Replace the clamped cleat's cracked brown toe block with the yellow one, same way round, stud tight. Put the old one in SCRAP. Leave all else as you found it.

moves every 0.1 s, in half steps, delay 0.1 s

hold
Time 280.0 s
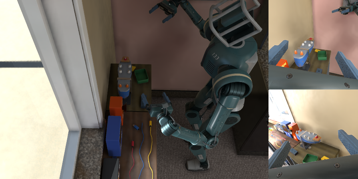C554 R531795608425516436435499576110e623837621 L520803465472507596592529525110e593847421

B502502496
B507506488
B511508483
B508506487
hold
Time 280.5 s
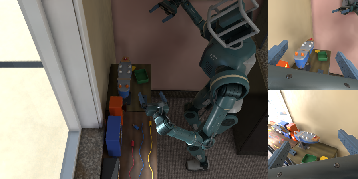C554 R531795609423516439438499578110e623837620 L515804467475507597593529522110e588847421

B500501499
B501501498
B502502496
B503502495
B504503494
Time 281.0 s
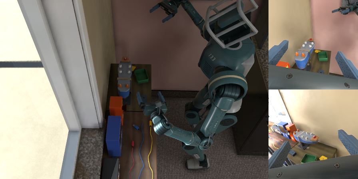C554 R531795609422516439439499579110e624837619 L514803467476507597594529521110e585847420

B504504493
B505504492
B505504491
B506505489
B507506489
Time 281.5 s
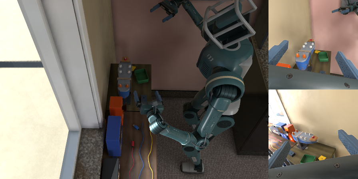C554 R532795610420516442441499581110e624837617 L510803469479507597594529518110e580847420

B507506488
B507506488
B508506487
B508506486
B508507486
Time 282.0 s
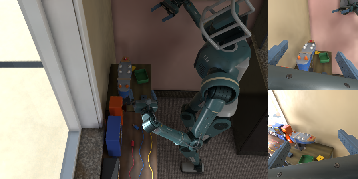C554 R533795612418516446445499583110e625837614 L504803471484507598595529514110e572847419

B508507486
B508507486
B508507486
B509507486
B508507486
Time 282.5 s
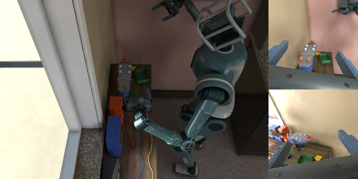C554 R533795613415516450449499586110e626837611 L497803475489507599595529509110e562847419

B508506486
B508506487
B508506488
B507506488
B506506488
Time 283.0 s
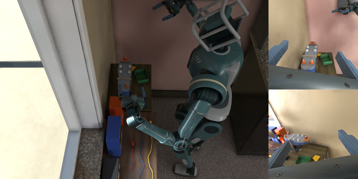C554 R534795615412516454454499589110e626837608 L491803478494507600596529504110e553847419

B506505489
B506505490
B505504492
B504504493
B504503493
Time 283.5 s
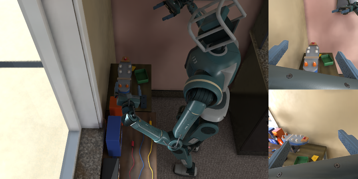C554 R535795616411516458457499590110e627837605 L486803481498507600596529500110e546847420

B503502494
B503502496
B502502497
hold
hold
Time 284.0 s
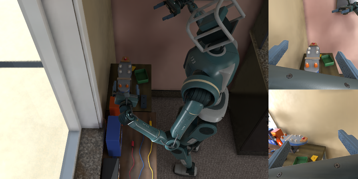C554 R535795616410516459459499591110e627837604 L484803482499507600596529499110e543847420

hold
hold
hold
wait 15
R494508498500502496460 L497500501495498492460
R486518496502502489460 L492502502490494482460
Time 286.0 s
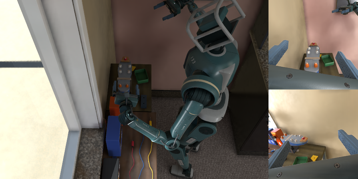C554 R535795616410517460459499591110e627837604 L485803482499508600596528499110e543847420

R475532491502504482460 L483504504483488468460
R464548489503508473460 L474504507474482455460
R454562487504512464500 L469506511470476447460
R446572484507514459500 L467508514466468445460e454456472
R444576483508516458500 L468512520465464451466e449454484
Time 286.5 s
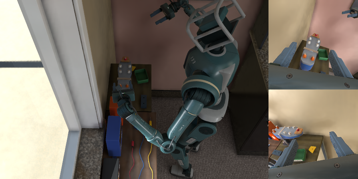C554 R526808613414539466466506594069e628833608 L479805485491531595599492512070e536840413

R444576483507518459500e470456543 L471514527464466463500e446454496
R446574484507520459500e453462539 L475516539463472476500
R448574485509522460500e437472531 L479520548460480488500
R448574488510524462500e421488516 L485524564455492504500
R448572488511524464500e407504500 L492528578450508515500
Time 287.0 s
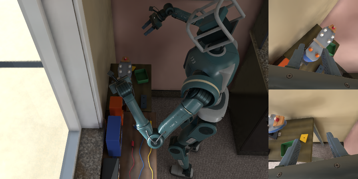C554 R511828609431571485486508599060e619822619 L472809495479566572588480543040e520827414

R454562487511522469500 L500532588449530524500
R463550488510518473500 L508534595449552531500
R474532493508512484500 L514534597451568532500
R484520495504508491500 L521534601453578532500
R494510498 L522532602456584528500e473456601
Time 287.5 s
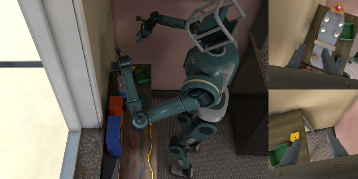C554 R501842606449586502504500600060e598824617 L473818519482588544598519503040e504814435

R498504499501502498500 L522532600459588523500e482456605
L522534600462592518500e492452609
L520532598464592515500e503450614
L522532600466594509500
L521532597467592503500
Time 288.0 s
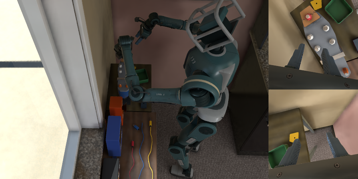C554 R500843606450587503505500600060e596825616 L478827546491598520560521423040e500801464

L518532583474584500500
L514530566481572497500
L510528540486552496500
L505524518492534497500
L502516504497518498500
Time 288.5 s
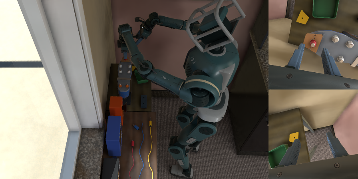C554 R500843606450587503505500600060e596825616 L482835563499600501501501400040e512788493

hold
hold
hold
L500506500500500500492
L498514499500500500488
L498522499
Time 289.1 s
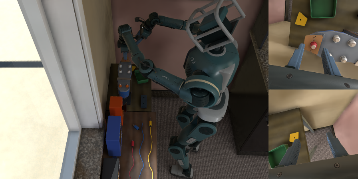C554 R500843606450587503505500600060e596825616 L482836563500600500495500400039e513788495

L498526499
L500524500
L500516500
L500508500
hold
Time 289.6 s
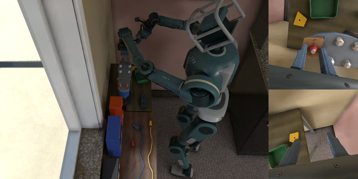C554 R500843606450587503505500600060e596825616 L482842563500600500495500400028e514791495

hold
L500500500500502500472
hold
L500500500500500500500
hold
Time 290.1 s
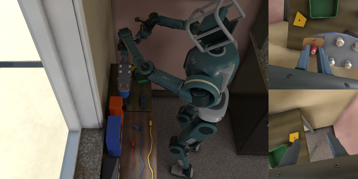C554 R500843606450587503505500600060e596825616 L482842563500600500495500400015e514791495

hold
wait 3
L500500500500462500500
L500500500500422500500
L500500500500400500500
L500500500500392500500
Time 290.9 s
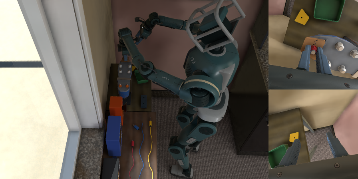C554 R500843606450587503505500600060e596825616 L482842563500600500522500403014e514791495

L500500500501390498500e503510502
L500500500501388498500
L500500500500388500500
L500500500500388500500
L500500500500388500500
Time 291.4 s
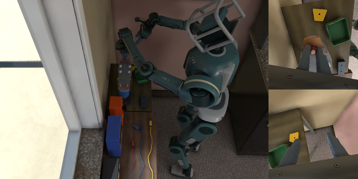C554 R500843606450587503505500600060e596825616 L482842563500600500595500469014e514793495

L500500500500388500500
L500500500501388498500e505508503
L500500500501388498500
L500500500500388500500
L500500500500388500500
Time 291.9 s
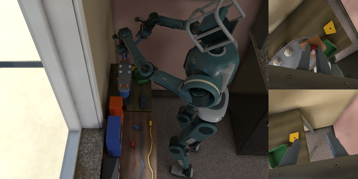C554 R500843606450587503505500600060e596825616 L482842563500600500575500566014e516794496

L500500500500388500500
L500500500501388498500
L500500500501386498500
L500500500500390500500e497496493
L500500500500388500500
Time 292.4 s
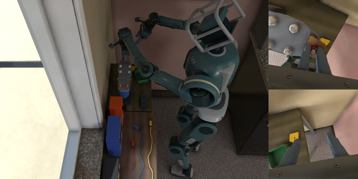C554 R500843606450587503505500600060e596825616 L482842563500600500480501598014e516795497

L500500500500388500500
L500500500500388500500
L500500500501390498500e498500496
L500500500503396499500
L500500500500408500500
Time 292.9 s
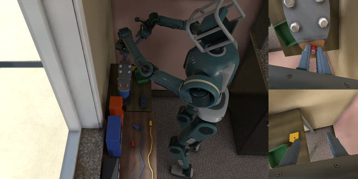C554 R500843606450587503505500600060e596825616 L482842563500600500406500533014e516794496

L500500500500436500500
L500500500500464500512
L500500500500484500500
hold
hold
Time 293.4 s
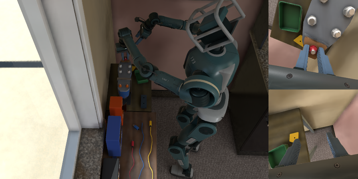C554 R500843606450587503505500600060e596825616 L482842563500600500402500482025e516795496

L500500500500506500500
L500500500500538500500
L500500500500574500500
L500500500500596500500
L500500500500606500500
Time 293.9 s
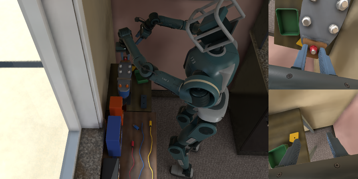C554 R500843606450587503505500600060e596825616 L482842563500600500401500510026e515794496

L500498500500610500500
L500500500499612502500
L500500500499612502500
L500500500500612500500
L499500502500612500500
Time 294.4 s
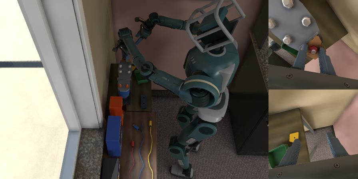C554 R500843606450587503505500600060e596825616 L482842563500600499456501590026e515793496

L499500502500612500500
L502498501500612500500
L501500498500612500500
L500500500500612500500
L498500499502612501500
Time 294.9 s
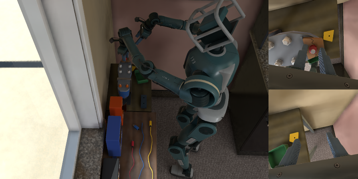C554 R500843606450587503505500600060e596825616 L482842563500600499556500583026e514791495

L500500500502612501500
L500500500499610502500e502502501
L501500503499612502500
L502500501500612500500
L498500499500612500500
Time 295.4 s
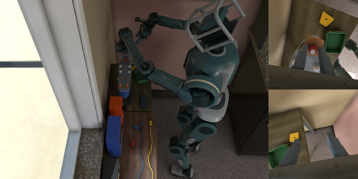C554 R500843606450587503505500600060e596824616 L482842563499600500600501494026e513791495

L498500499500612500500
L500500500499612502500
L500500500499612502500
L500500500500610500500
L500500500500610500500
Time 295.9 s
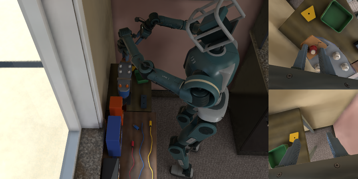C554 R500843606450587503505500600060e596825616 L482842563499600500545500411026e513789494

L500500500500604500500
L500500500499590502500
L500500500499554502500
L500500500500520500500
hold
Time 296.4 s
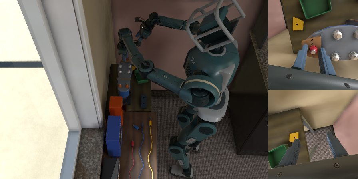C554 R500843606450587503505500600060e596825616 L482842563500600500465500406026e513788494

hold
L500500500500500500474
hold
hold
hold
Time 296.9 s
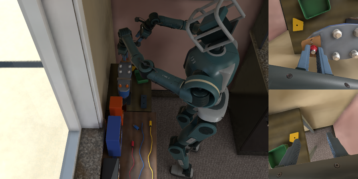C554 R500843606450587503505500600060e596825616 L482842563500600500463500407015e513788494

L500500500500494500500
L500500500500466500500
L500500500500434500500
L500500500500410500500e502508504
L500500500501396498500
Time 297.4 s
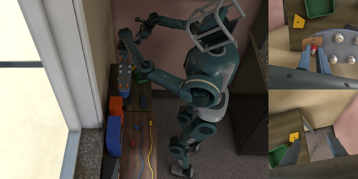C554 R500843606450587503505500600060e596825616 L482842563500600500488500401014e513788494

L500500500501390498500
L500500500501388498500
L500500500501388498500
L500500500501388498500
L500500500501388498500
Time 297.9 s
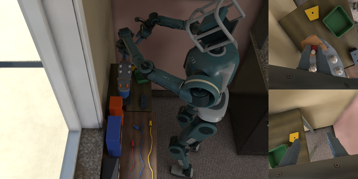C554 R500843606450587503505500600060e596825616 L482842563500600500577500436014e513789495

L500500500501388498500
L500500500500388500500
L500498500500388500500e504510500
L500498500500390500500
L500498500501388498500
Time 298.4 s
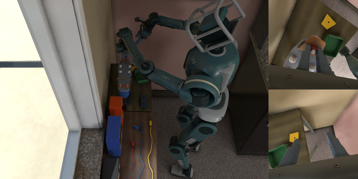C554 R500843606450587503505500600060e596825616 L482842563500600500594500535014e514791495

L500498500501388498500
L500498500500388500500
L500498500500388500500
L500498500501386498500
L500498500501388498500
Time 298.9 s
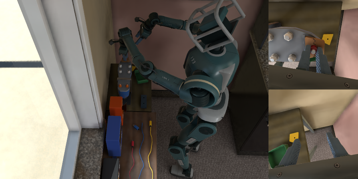C554 R500843606450587503505500600060e596825616 L482842563500600499518501598014e514792495

L500498500500388500500
L500498500500388500500
L500498500500388500500
L500498500500388500500e506512502
L500498500501390498500
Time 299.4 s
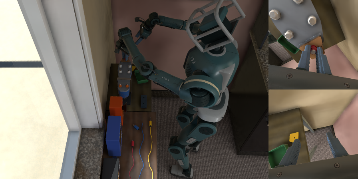C554 R500843606450587503505500600060e596825616 L482842563500600500424500565014e515793496

L500498500501402498500
L500498500500418500500
L500498500500442500500
L500498500500466500512
L500498500500486500500
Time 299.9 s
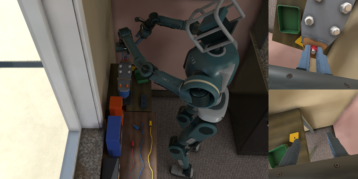C554 R500843606450587503505500600060e596825616 L482842563500600500401500488014e516794496

L500500500500496500500
hold
L500502500500506500500
L500500500500538500500
L500500500500574500500
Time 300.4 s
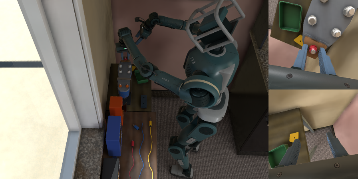C554 R500843606450587503505500600060e596825616 L482842563500600500401500483026e516794496

L500500500500598500500
L500500500500606500500
L501500498500610500500
L501500498500612500500
L500500500499612502500
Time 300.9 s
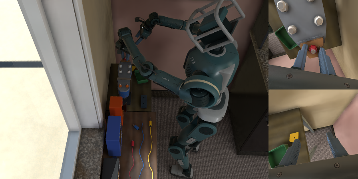C554 R500843606450587503505500600060e596825616 L482842563501600500423501564026e515793496

L499500502501612503500
L500500500500610500500
L500500500500612500500
L500500500500610500500
L500500500500614500500
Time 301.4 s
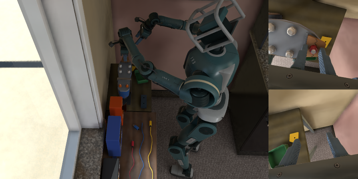C554 R500843606450587503505500600060e596825616 L482842563500600500517500599026e514791495

L500500500500612500500
L500500500500612500500
L498498499499610502500e502502501
L500500500499612502500
L502502501500612500500
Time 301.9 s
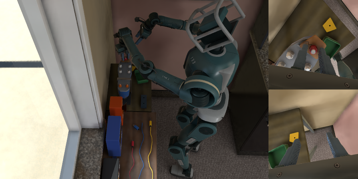C554 R500843606450587503505500600060e596825616 L482842563500600500594500535026e514790495

L500500500500612500500
L498498499500612500500
L500500500500610500500
L500500500500612500500
L500500500500614500500
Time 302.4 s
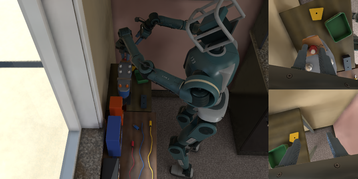C554 R500843606450587503505500600060e596825616 L482842563500600500578500437026e513790495

L500500500500610500500
L500500500500610500500
L499500502500604500500
L500500500500590500500
L502500501499554502500
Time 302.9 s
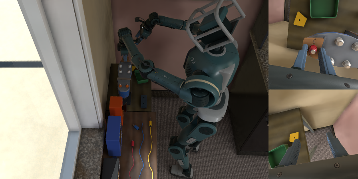C554 R500843606450587503505500600060e596825616 L482842563500600500487500401026e513788495

L500500500500520500500
hold
hold
L500500500500498500474
hold
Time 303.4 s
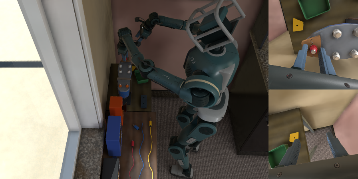C554 R500843606450587503505500600060e596825616 L482842563501600500463500407026e513788495

hold
hold
L500500500500494500500
L500500500500468500500
L500500500500436500500
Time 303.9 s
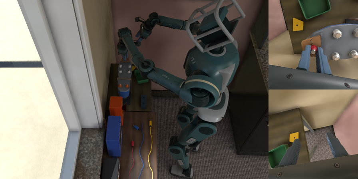C554 R500843606450587503505500600060e596825616 L482842563500600500465500406014e513788495

L500500500500410500500
L500500500500396500500e502510497
L500500500500390500500
L502500501500390500500
L500500500500388500500
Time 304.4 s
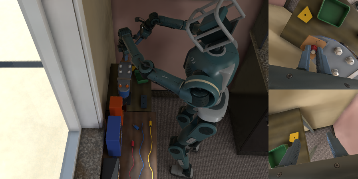C554 R500843606450587503505500600060e596825616 L482842563500600500545500411014e513789495

L500500500501386498500
L500500500501388498500
L500500500500388500500
L500500500500388500500
L500500500500388500500
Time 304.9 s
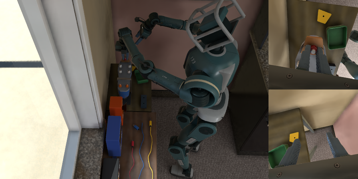C554 R500843606450587503505500600060e596825616 L482842563500600500600500493014e513790495

L500500500500388500500
L500500500500388500500e504510500
L500500500503388499500
L500500500503388499500
L500500500501388498500
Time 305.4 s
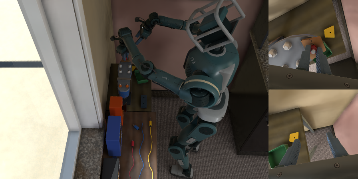C554 R500843606450587503505500600060e596825616 L482842563500600500556500583014e514791495

L500500500501388498500
L500500500501388498500
L500498500501388498500
L500498500501388498500
L500498500501388498500
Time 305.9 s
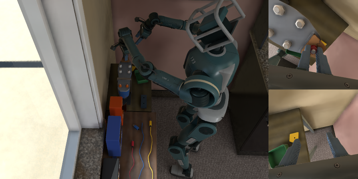C554 R500843606450587503505500600060e596825616 L482842563500600500456500590014e514792495

L500498500501390498500
L500498500500392500500e507508504
L500498500500402500500
L500498500501416498500
L500498500501442498500
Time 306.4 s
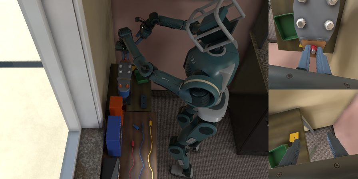C554 R500843606450587503505500600060e596825616 L482842563500600500401500512014e515794496

L500500500500468500512
L500500500500484500500
hold
hold
L500500500500508500500
